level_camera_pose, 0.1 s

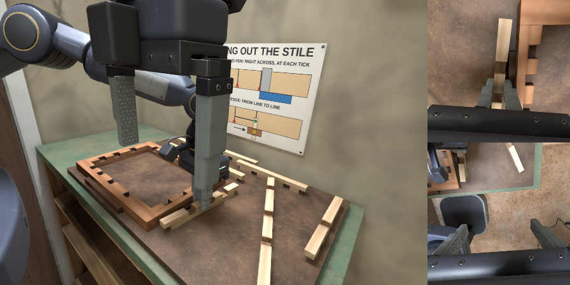R -47 83 191, 0 100 0, 76 0 -65, 110. L -13 297 402, 0 100 0, -69 0 73, 18. Base. Camera 341, 2 36 93, 100 -5 0
R488521298500600500576500435110 L497574350500600500431500573018 B500500500

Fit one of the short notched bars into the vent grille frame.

L497574350500600500431501573000
